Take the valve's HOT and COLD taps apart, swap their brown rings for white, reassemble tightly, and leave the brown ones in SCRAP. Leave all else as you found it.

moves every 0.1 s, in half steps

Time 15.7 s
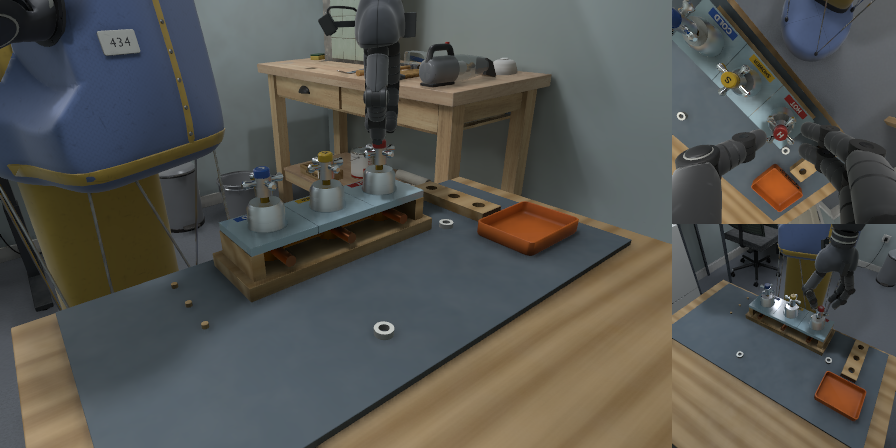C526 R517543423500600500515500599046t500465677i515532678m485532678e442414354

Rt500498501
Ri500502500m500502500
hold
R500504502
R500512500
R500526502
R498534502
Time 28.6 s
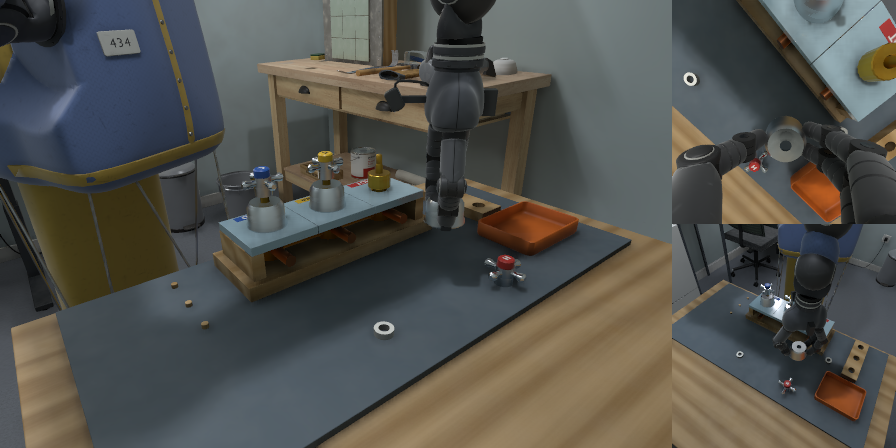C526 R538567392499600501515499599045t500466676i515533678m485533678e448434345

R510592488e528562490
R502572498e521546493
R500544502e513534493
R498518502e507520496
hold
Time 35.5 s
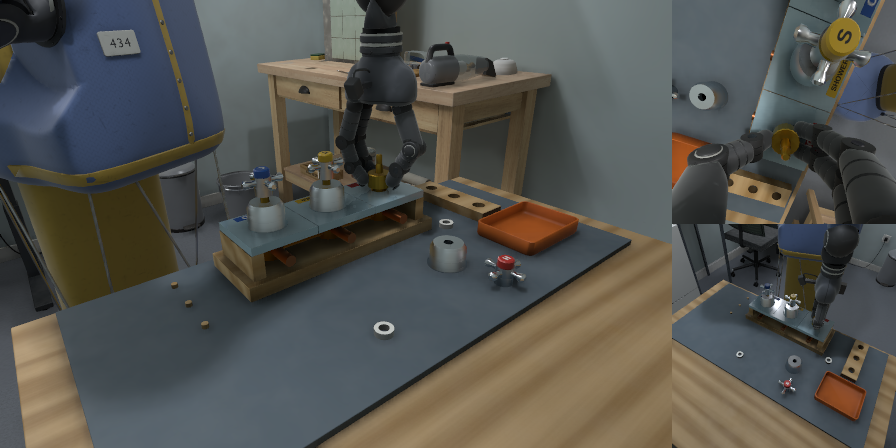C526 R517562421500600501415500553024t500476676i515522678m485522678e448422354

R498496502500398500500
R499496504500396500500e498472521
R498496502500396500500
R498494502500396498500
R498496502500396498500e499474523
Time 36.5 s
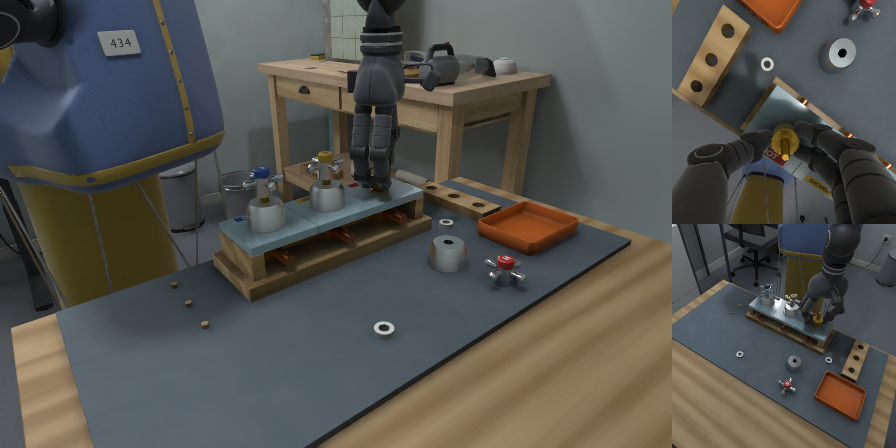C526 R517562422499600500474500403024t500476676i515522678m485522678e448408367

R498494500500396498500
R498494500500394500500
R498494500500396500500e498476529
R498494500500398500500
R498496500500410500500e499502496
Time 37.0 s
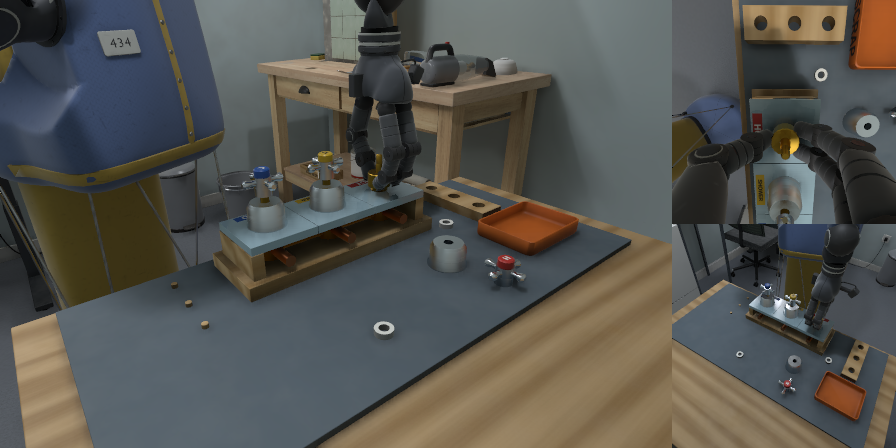C526 R516562422500600500562500421024t500476676i515522678m485522678e447401376

R498494500500428500500
R500494500500458500500
R500496500500484500500
hold
hold
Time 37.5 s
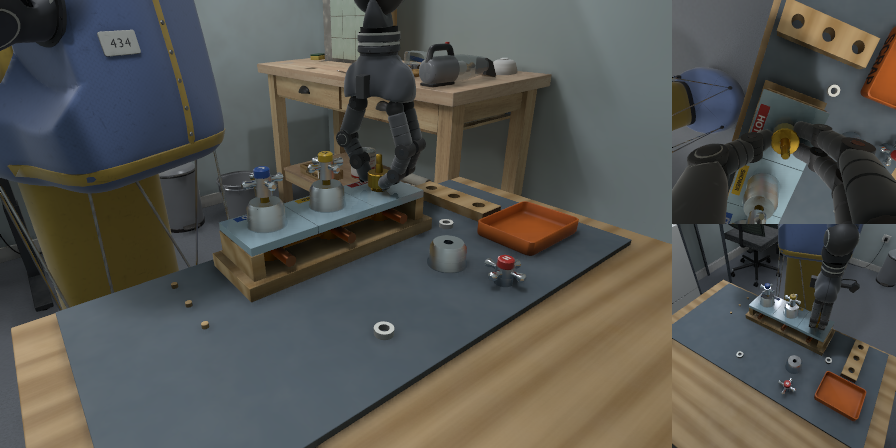C526 R516562422500600501580500440024t500475676i515522678m485522678e447402375

Rt500518493i500487496m500487496
Rt500506498i500495499m500495499
Rt500499500i500501500m500501500
Rt500498500i500502500m500502500
R498496502t500498500i500504500m500504500
Rt500497500i500504500m500504500
hold
Ri500503500m500503500
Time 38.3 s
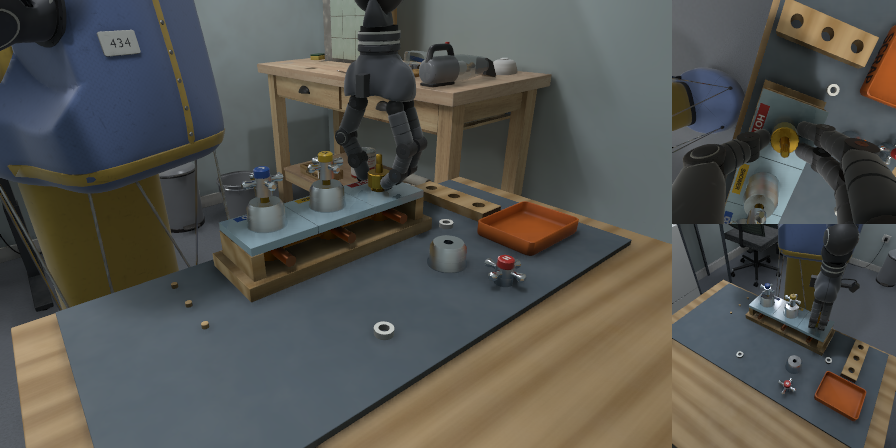C526 R516562421500600501580500440034t500470677i515527678m485526678e446401375

hold
Rm500502500
R498498502500504500500i500501500
R499496504500528500500
R499494506500558500500
R499492506500582500500
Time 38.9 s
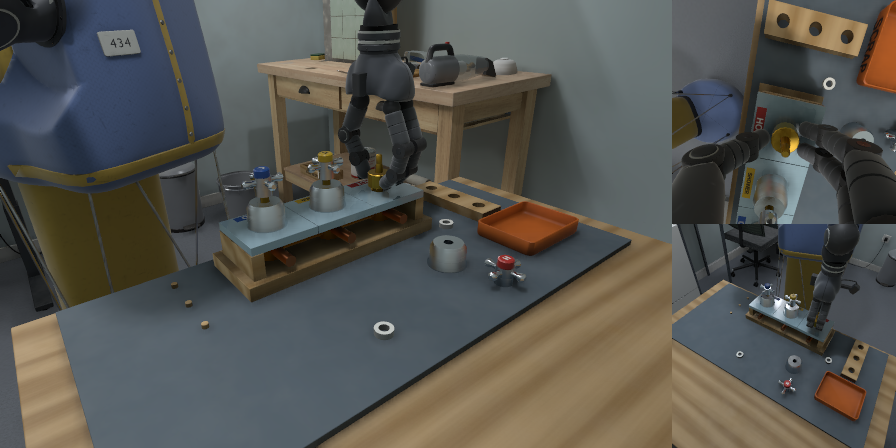C526 R516561422500600501566500425037t500470677i515529678m485529678e446403372

R501492504500596500500
R501494504500602500500
R501496504498604500500e506528472
R501498504498604500500
R501498504500604500500e505528474
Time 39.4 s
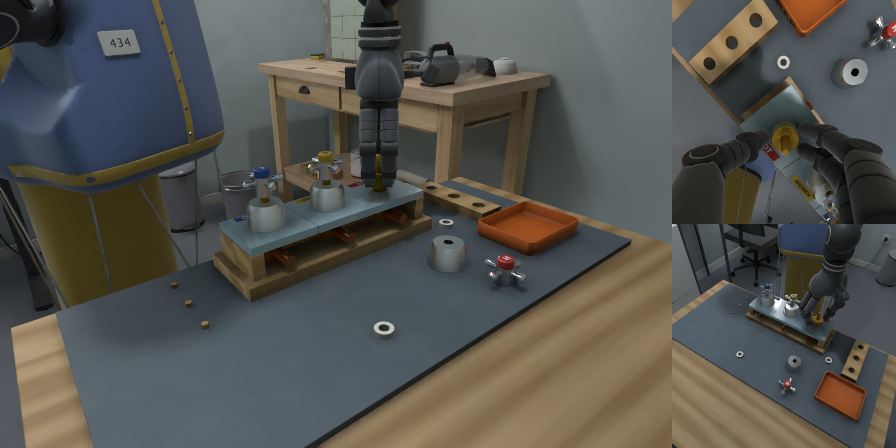C526 R517560422500600500482500402037t500470677i515529678m485529678e447410364

R500500502500604500500
R500498502500604500500
R500498502500604500500e505530474
R500498502500604500500
R500498502500604500500
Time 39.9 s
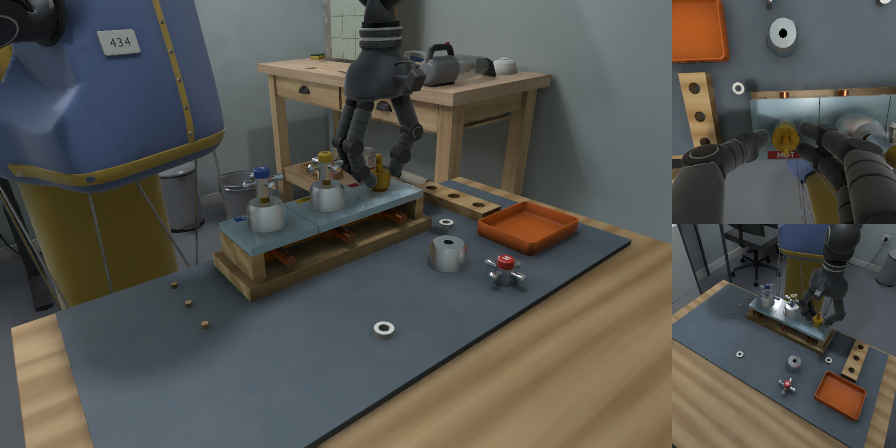C526 R517560422500600501410501457037t500470677i515529678m485529678e447417358

R498498500500602500500e504530479
R498498500498602500500
R498498502498604502500
R498500502500602502500e504532479
R500498502500600500500
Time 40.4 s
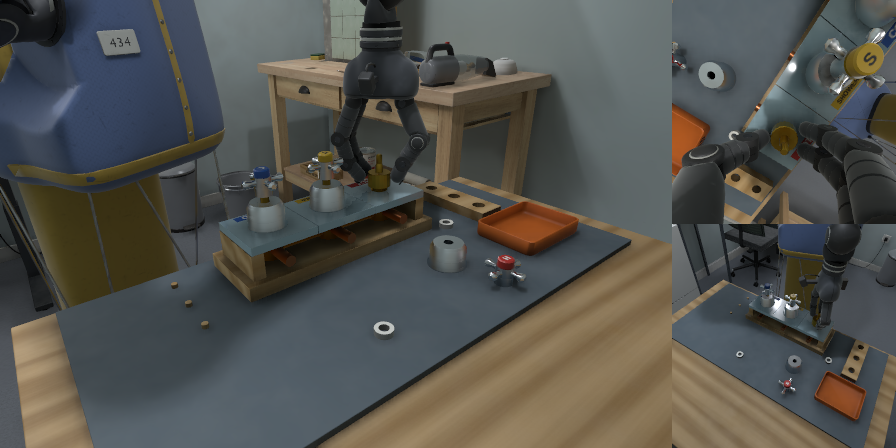C526 R517560421500600501411499547037t500470677i515529678m485529678e448424352

R498498502500600500500
R498496502498600500500e503526483
R498498502498600500500
R498498502498598500500e503524485
R498498502500598500500
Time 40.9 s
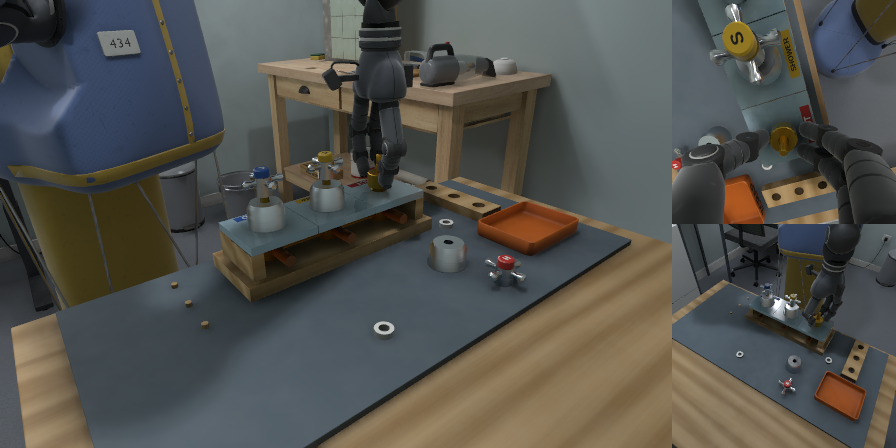C526 R517560421500600500481500598037t500470677i515529678m485529678e449431348

R498498502500600500500e501526484
R498498502500600500500
R498498502500600500500e504524489
R499498504500600500500
R497500505500600500500
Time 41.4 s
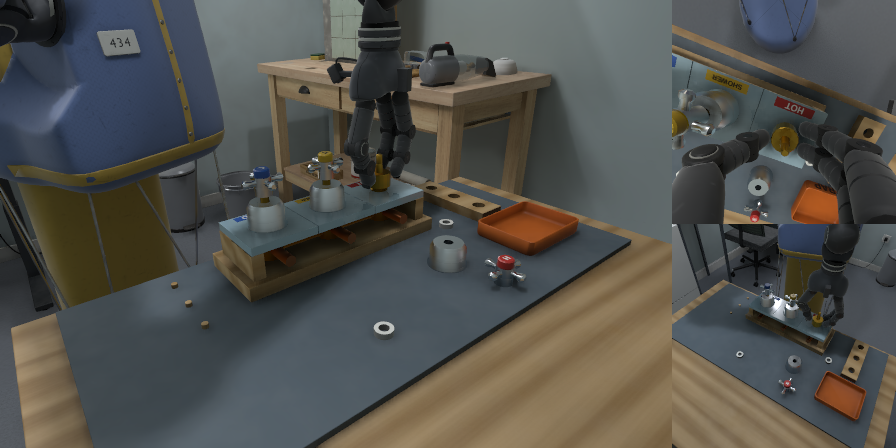C526 R516560421500600501566499575037t500470677i515529678m485529678e449436344

R499500504500598500500e504528489
R498502502498598500500
R499504504498590500500
R499506504500578500500t500503500i500498500m500498500e504524491
R498504502500550500500t500506500i500495500m500495500
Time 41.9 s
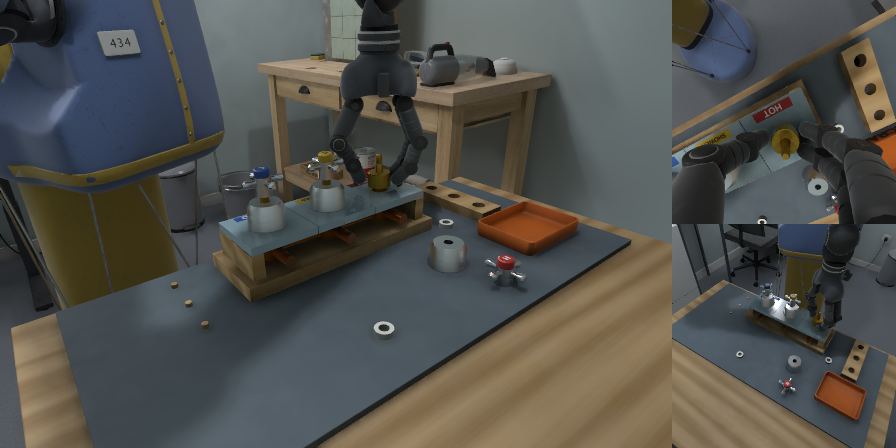C526 R516562421500600500600500503036t500470677i515528678m485529678e450443342

hold
R499498504500504500500t500506500i500495500m500495500
Rt500501500i500495500m500499500
Rt500508497i500495498m500495498
Rt500517493i500488496m500488496
Rt500525489i500482493m500481493
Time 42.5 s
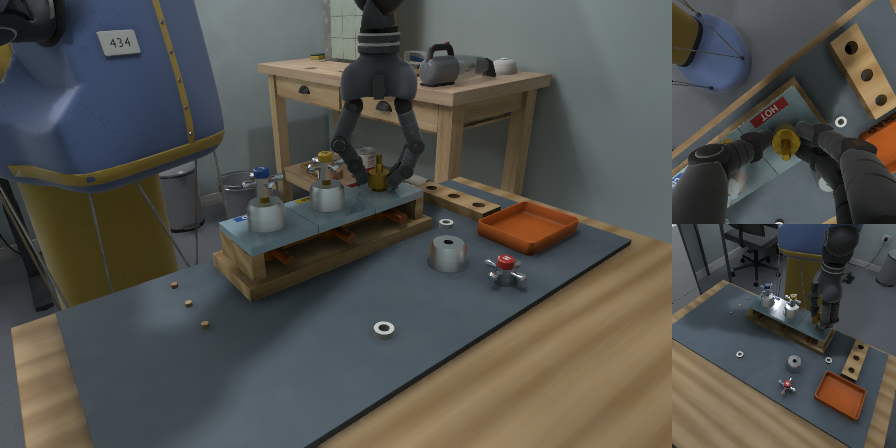C526 R516562422500600501600500493026t500476677i515523678m485524678e451443342

R500496502500498500500
R500496502500476500500t500524490
R500496502500448500500
R500496502500422500500e497484507
R500496502500408500500
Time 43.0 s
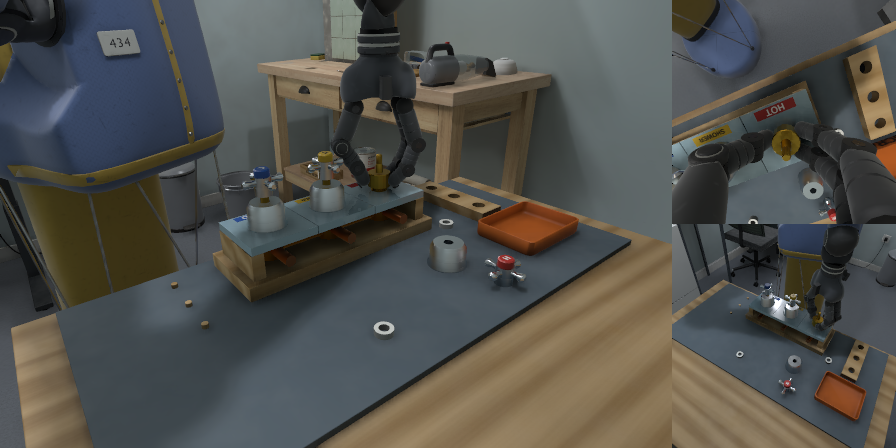C526 R516562421500600501597500525024t500477676i515523678m485523677e450442342

R500496502500402500500e496478509
R500496502500400500500
R501496504500398500500e498476511
R501496504500400500500
R501496504500400500500e498478511
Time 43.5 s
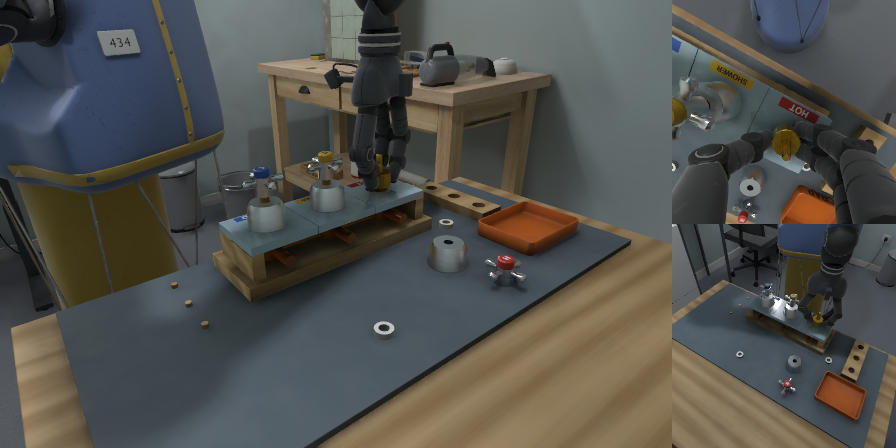C526 R516562421500600501541500591024t500477676i515523678m485523677e450436345

R501494506500400500500
R501496506500400500500e499478513
R501496506500400500500
R501494506500400500500e497476515
R501496506500400500500
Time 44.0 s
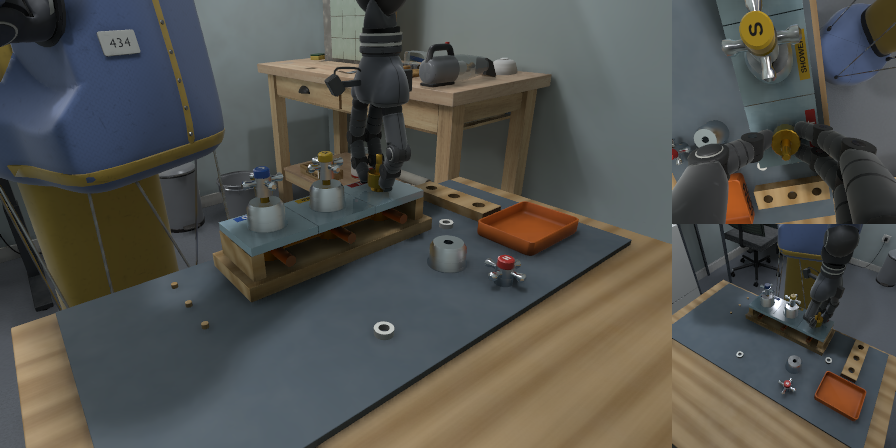C526 R517562421500600500454500589024t500476676i515523678m485523677e449429349

R499496506500400500500e497476515
R499496506502400500500
R499496506500398500500e500474518
R499494506500396500500
R497494507500396500500e498472521
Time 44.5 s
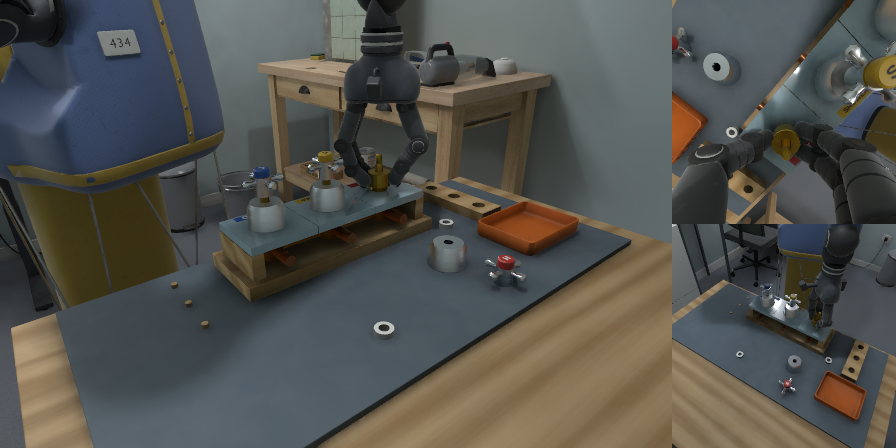C526 R517562421500600500402500518024t500476676i515523678m485523677e449422354

R497496507500396500500
R497496507500396500500e498474521
R497494507500396500500
R497494505500396500500e496474521
R495496505500396500500
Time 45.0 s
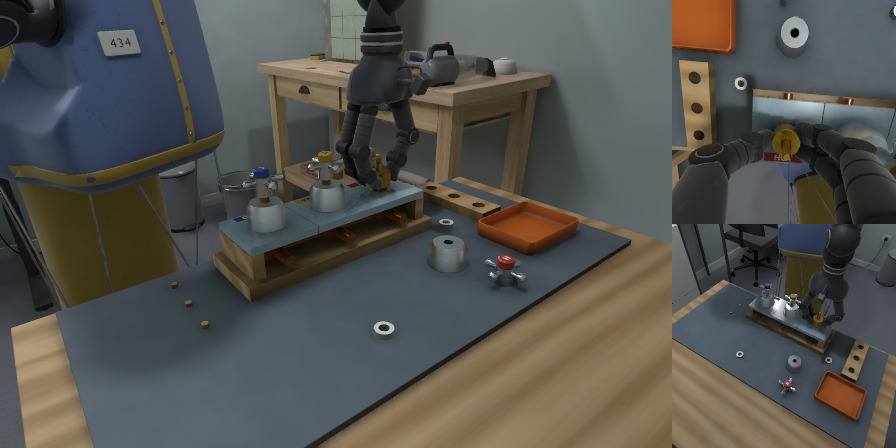C526 R517562422500600500427500431024t500477676i515523678m485523677e448415360

R495496505500396500500e499474525
R497494503500396500500
R497494503500394500500e498474527
R497496503500396500500
R497494503500396500500e498474529
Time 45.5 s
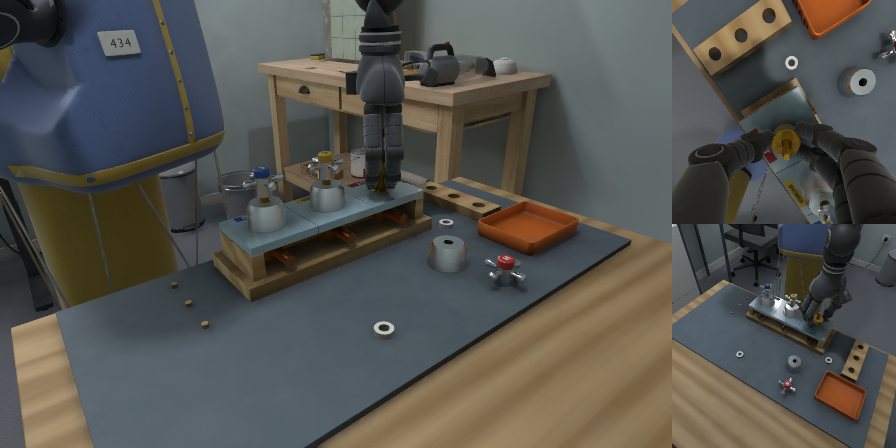C526 R517562422500600500512500401024t500477676i515523678m485523677e447408367

R496494501500396500500
R498494500500404500500
R498494500500416500500e501482524
R498494500500442500500
hold
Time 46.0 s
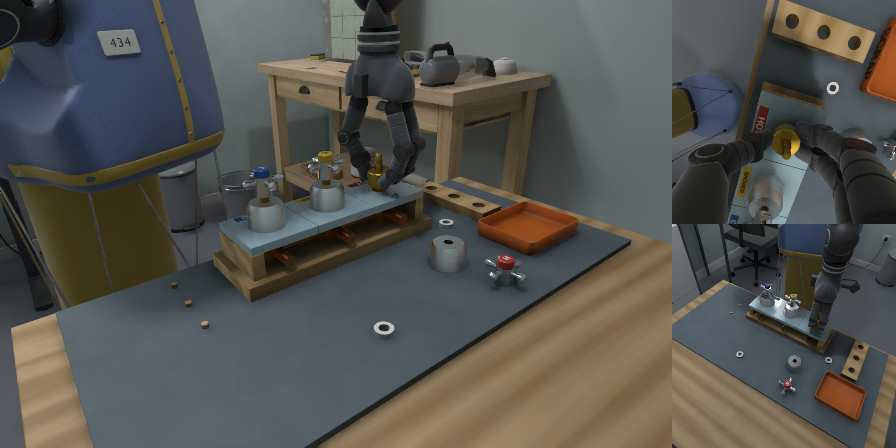C526 R516562422500600501579500438024t500477676i515523678m485523677e447402374

hold
R500496502500500500500t500522491m500483494
Rt500511496i500492497m500492497
Rt500499500i500501500m500501500
Rt500498500i500502500m500502500
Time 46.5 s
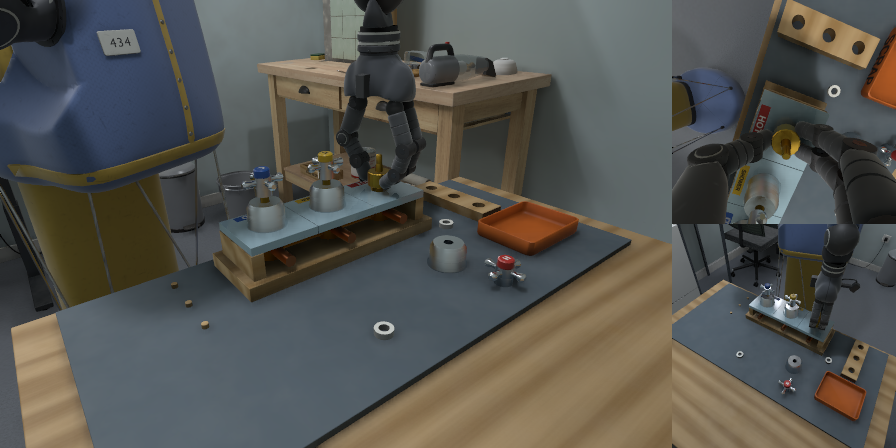C526 R516562422500600501580500440027t500475677i515524678m485524678e447402374

Rt500498500i500503500m500503500
Rt500497500i500504500m500504500
hold
Rm500501500
Rt500498500m500501500
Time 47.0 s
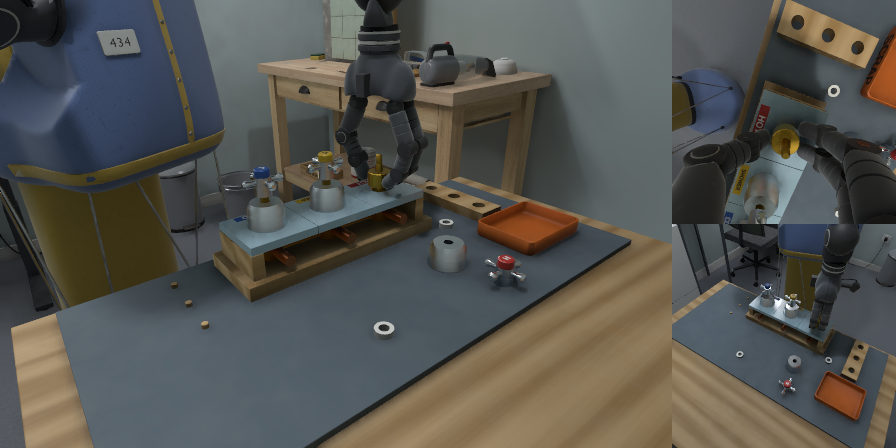C526 R516562422500600501580500440034t500471677i515528678m485528678e447402374

R498496502500518500500i500501500
R498492502500546500500
R499490504500574500500
R500492502498592500500e503522477
R501494504498600500500e503522477
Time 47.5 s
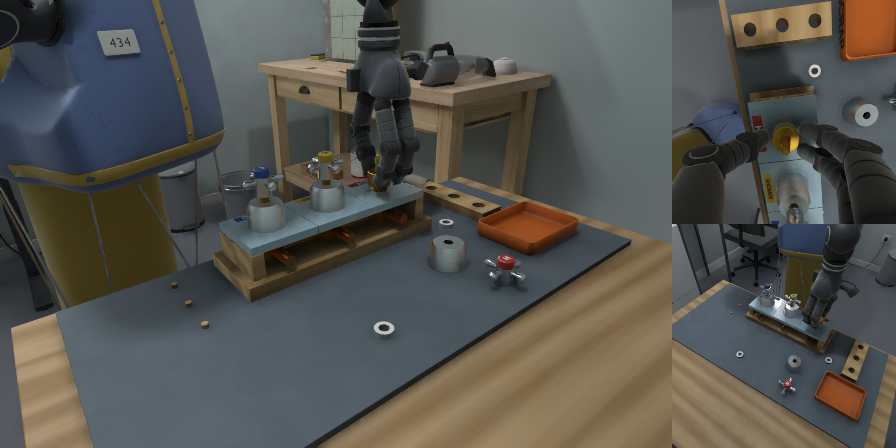C526 R516560422500600500536500407036t500470677i515529678m485529678e446405369

R501496504500604500500
R501496504500604500500e503530469
R500498502500604500500
R501498504500604500500e505530474
R500500502500604500500
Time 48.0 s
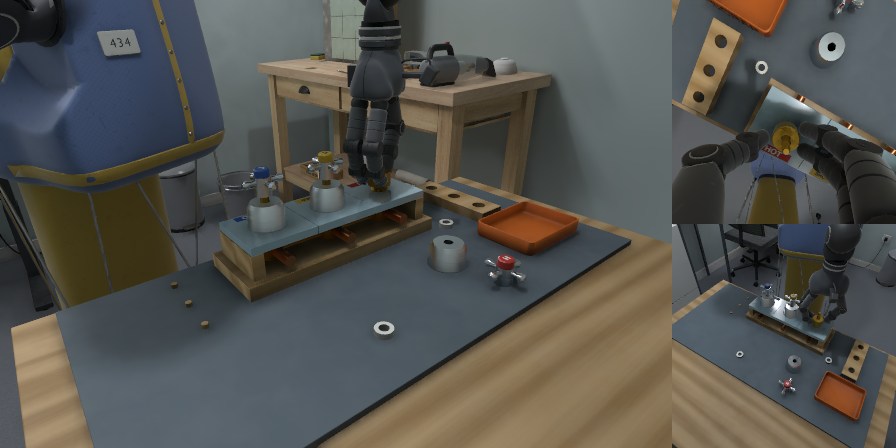C526 R517560422500600501445501416036t500470677i515529678m485529678e447412362

R500498502498604500500
R500498502500604500500e505530476
R500498502500604500500
R500498502500604500500
R498498502500604500500e506532478
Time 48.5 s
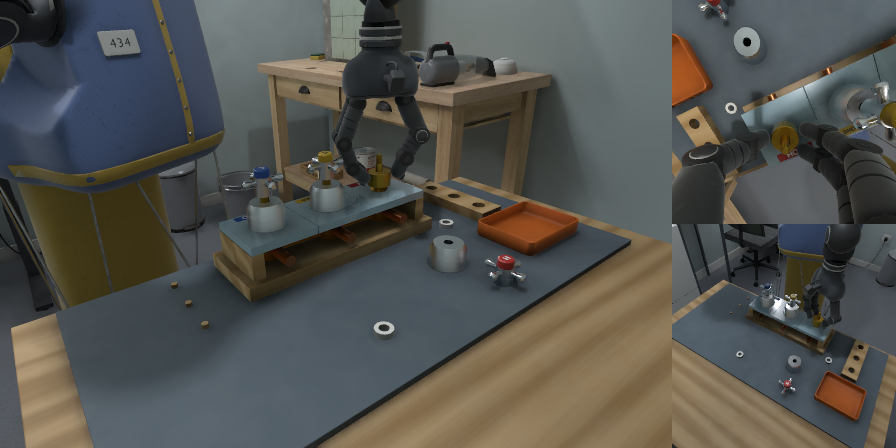C526 R517560422500600501400500495036t500470677i515529678m485529678e447419355

R500498502500602500500
R498498500498602502500e504526483
R498498500500600502500
R498498502500600500500e502526481
R498498502498600500500
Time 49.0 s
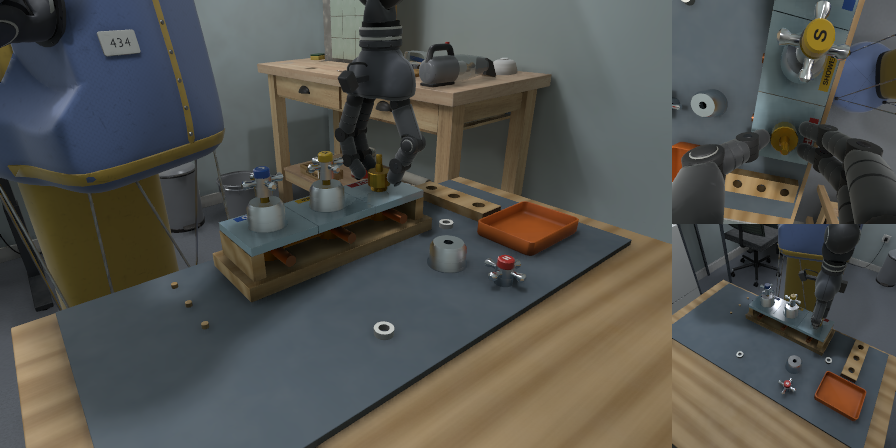C526 R517560421500600501435499576036t500470677i515529678m485529678e448426350

R498498502498600500500
R498498502500600500500e503530483
R498498502500600500500
R498496502500598500500e501526485
R498498502500598500500
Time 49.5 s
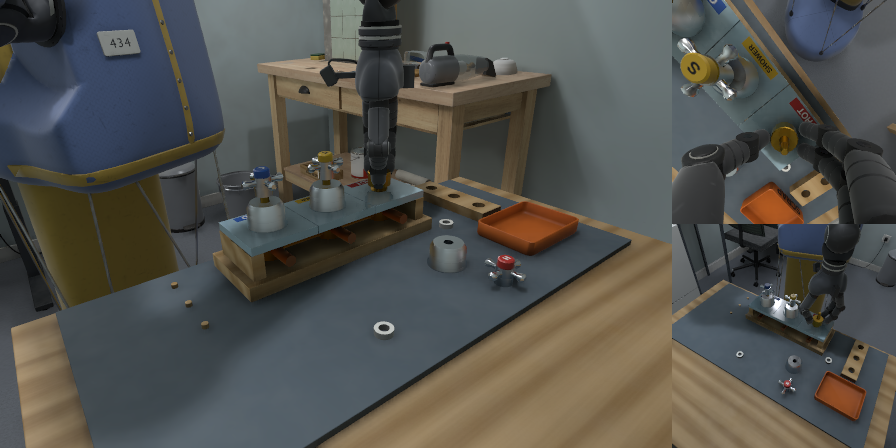C526 R517560421500600501519499598036t500470677i515529678m485529678e448432346

R498498502500600500500e503526487
R499498504500600500500
R497500505498600500500e506524489
R497502505498600500500
R499502504500600500500e504526489
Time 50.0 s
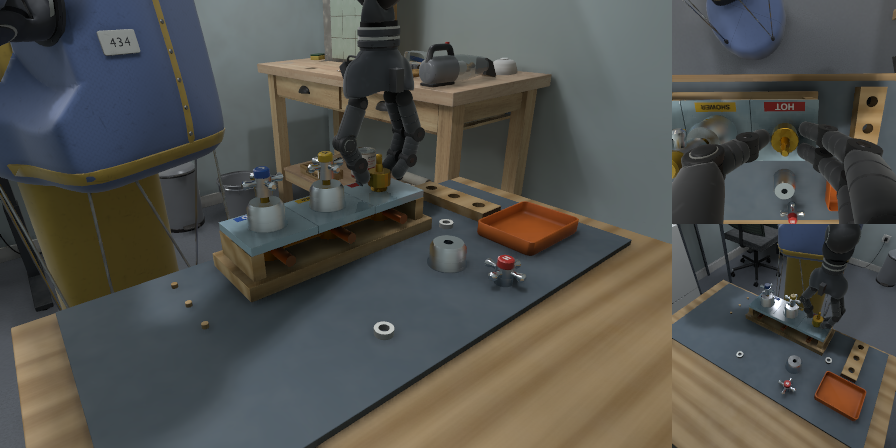C526 R516560421500600500589500546036t500470677i515529678m485529678e450438343

R498504502500594500500
R499502504500584500500
R499504504500562500500t500505500i500495500m500496500
R499502504500532500500e501510496
Rt500505500m500496500
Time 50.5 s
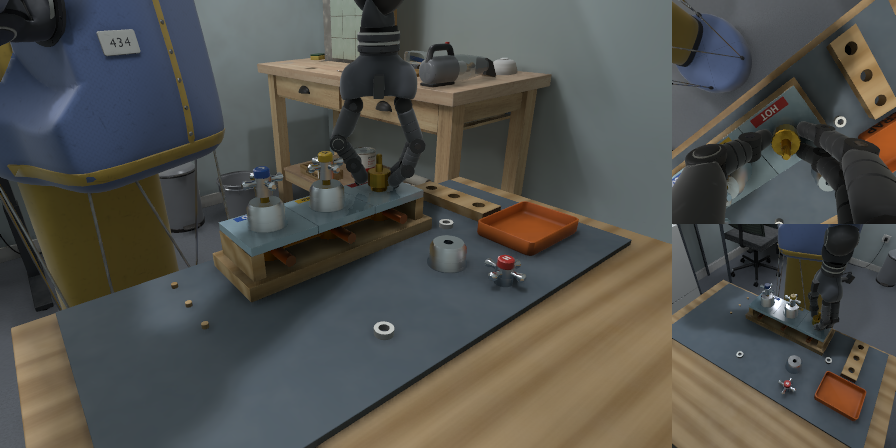C526 R516562422500600501600500493030t500474677i515525678m485526678e450444341

Rt500505500i500495500m500496500
R500498502t500500499i500495500m500501500
Rt500508497i500494498m500494498
Rt500517494i500489496m500488496
Rt500518493i500488495m500488496
R498496502500486500500t500518494m500489497
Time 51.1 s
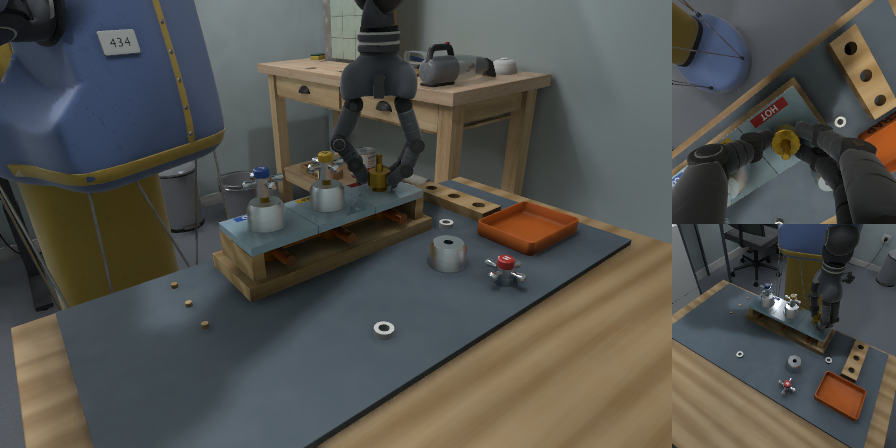C526 R516562422500600501600500493025t500476676i515523678m485524677e450443342

R500496502500460500500t500519492i500486495m500487496
R500496502500432500500t500517494i500488496m500488497e497486505
R500496502500414500500t500518493i500487495m500488496
R500496502500404500500t500520492i500485495m500486496e495480507
R502496502500400500500t500523491i500483494m500484495
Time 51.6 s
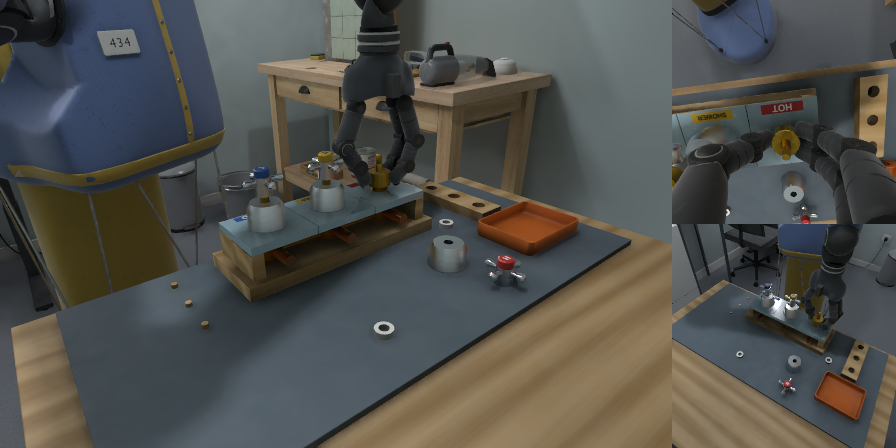C526 R516562421500600501586500551025t500476676i515522677m485523677e450440343

R502496502500400500500t500524490m500483494e498478511
R502496502500400500500
R503496503500400500500e496476511
R503496503500400500500
R503496503500400498500e499478513
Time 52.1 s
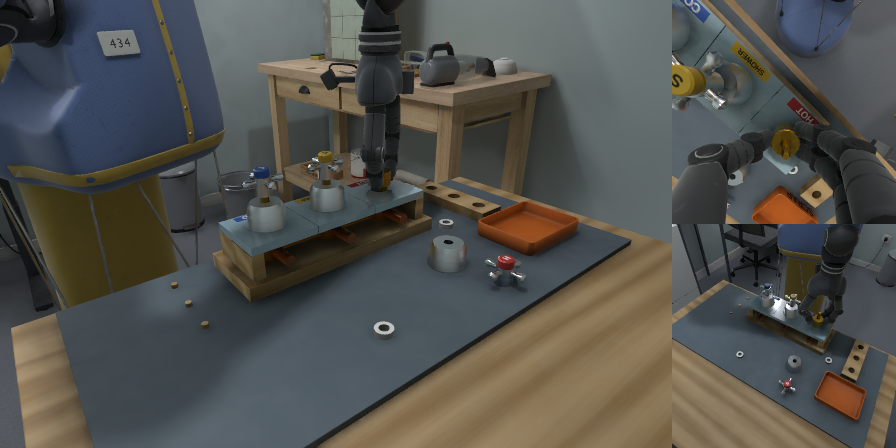C526 R516562421500600501513499599024t500476676i515522677m485523677e449433346

R503496503500400498500
R501496506500400500500e499476515
R501496506500400500500
R501496506500398500500e497476517
R501496506500400500500
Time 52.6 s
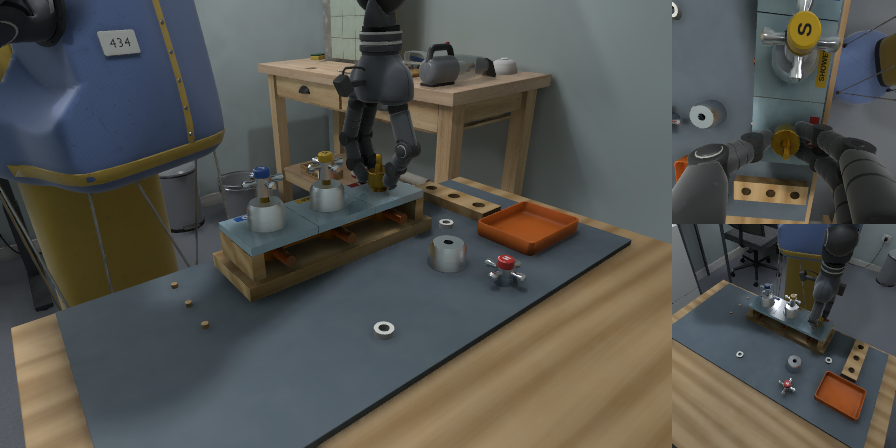C526 R517562421500600500430500572024t500476676i515522677m485523677e449427350

R500496508500400500500e500476518
R500496508500398500500e500474518
R499496506500396500500e500474518
R499496506500396500500
R497496507500396500500e498476521
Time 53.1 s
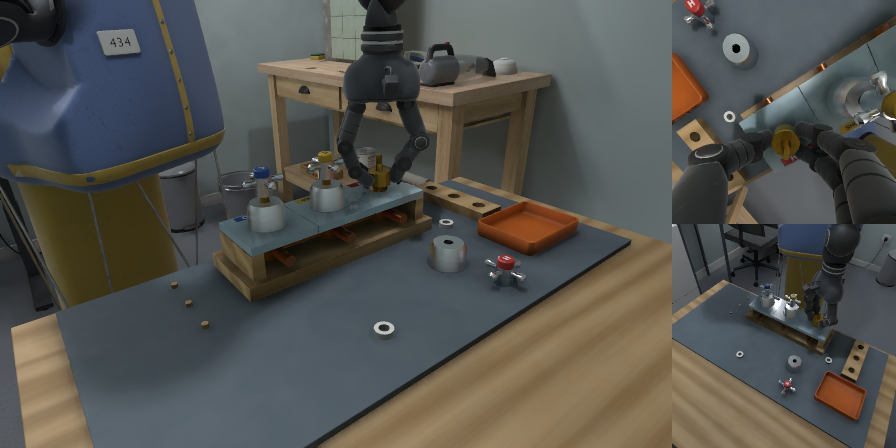C526 R517562421500600500401500489024t500476676i515522677m485523677e448420355

R497496507500394500500
R497496507500394500500e499474523
R497496505500396500500
R495496505500396500500e497474523
R495496505500396500500
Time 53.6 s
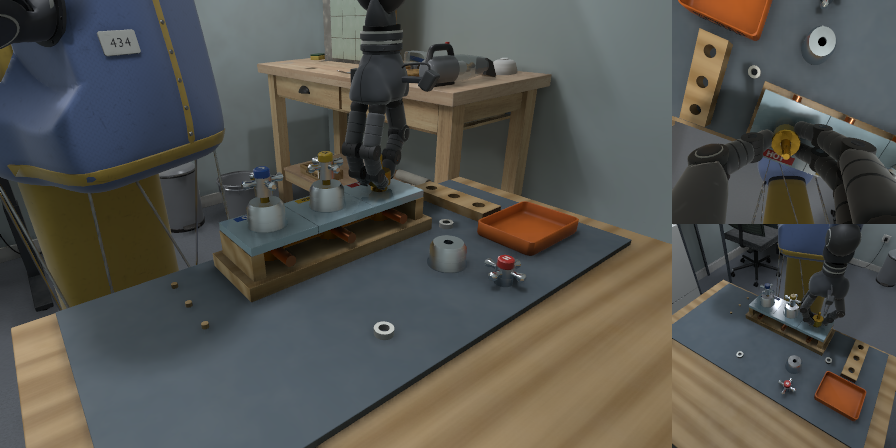C526 R517561422500600500451500413024t500476676i515522678m485523677e448413362

R495496503500396500500e497474525
R497496503500396500500
R497496503500396500500e500474527
R496496501500396500500
R496496501500400500500
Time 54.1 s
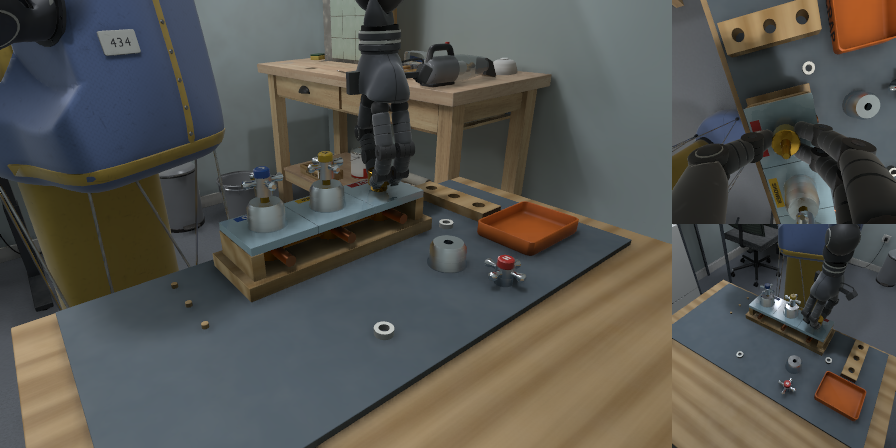C526 R517561422500600500541500409024t500476676i515522678m485523677e447406369

R498496500500412500500e500480527
R498496500500430500500
R498496500500462500500
hold
hold
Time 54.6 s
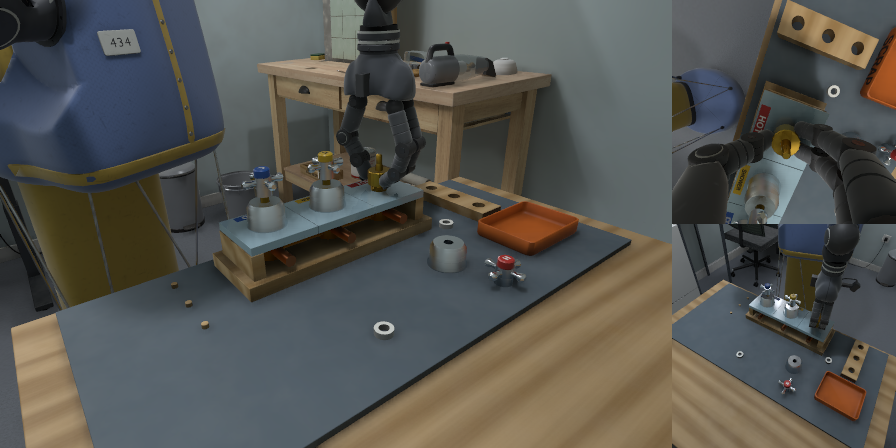C526 R516561422500600501580500440024t500476676i515522678m485523677e447402374

Rt500521491i500484494m500485495
Rt500510497i500493498m500493498
Rt500499500i500501500m500501500
Rt500498500i500502500m500502500
Rt500497500i500503500m500503500
Rt500497500i500503500m500504500
Ri500503500m500503500
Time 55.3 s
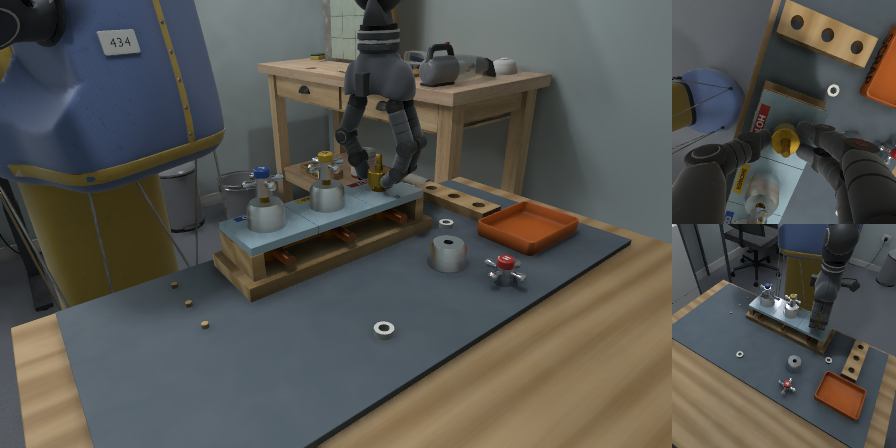C526 R516561422500600501580500440032t500472677i515526678m485527678e446402373

Rm500501500
Rt500499500i500502500m500501500
R501494504500520500500t500499500
R501492504500548500500t500499500
R501492504500576500500t500499500i500501500
R498492502498592500500e501522475
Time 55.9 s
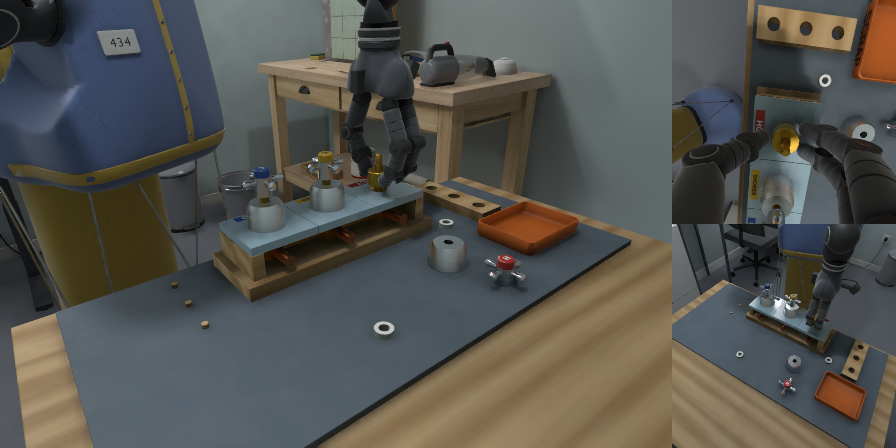C526 R516560422500600501558501418036t500470677i515528678m485529678e446404370

R501492504498600500500e503522477
R501494504500604500500e504526472
R501498504500604500500
R500500502500604500500
R500498502500604500500e504532472
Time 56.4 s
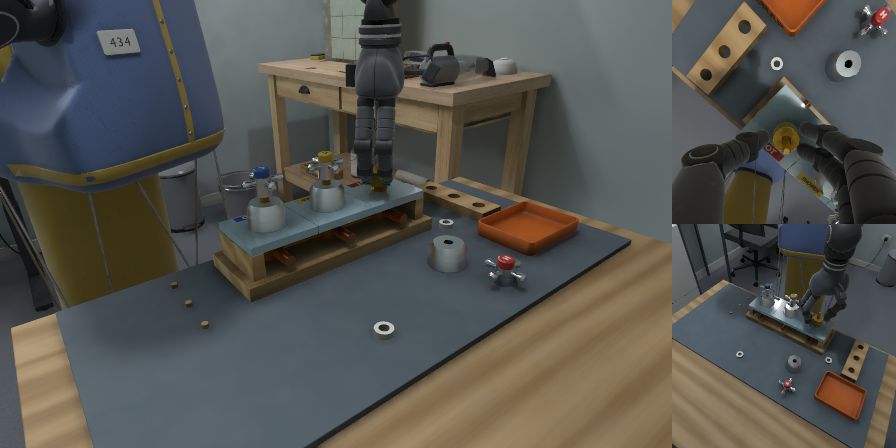C526 R517560422500600500469501405037t500470677i515529678m485529678e447411363

R500498502500604500500
R500498502500604500500e503528477
R500498502500604500500
R500498502498604500500
R498498502498604502500e505532476
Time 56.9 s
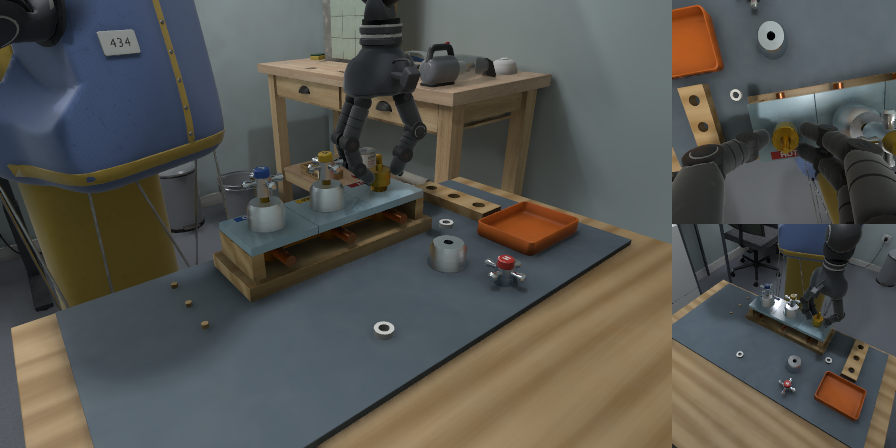C526 R517559422500600501405500469037t500470677i515529678m485529678e447418357

R498498502500604500500
R500498502500604500500e501528477
R498500500500602500500
R500498502500600500500
R498498502498600500500e504526483
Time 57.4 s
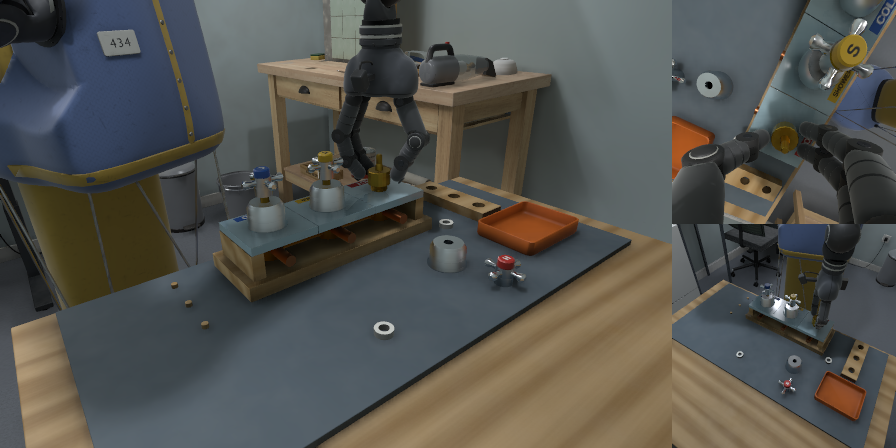C526 R517560421500600501418500557037t500470677i515529678m485529678e448425351

R498498502498600500500
R498498502500598500500e503524485
R498498502500598500500
R498498502500600500500
R498498502500600500500e503528485
